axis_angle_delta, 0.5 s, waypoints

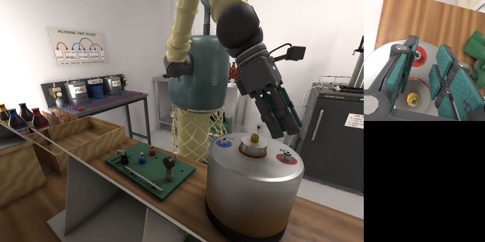R 899 -216 1077, 47 29 -83, 56 -83 2, 27. Camera 1137 -520 1219, -88 28 -38, 31 95 -1

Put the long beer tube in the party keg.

position: -6.1 -6.9 1.1; rotation: -0.26 0.10 0.96 32.6
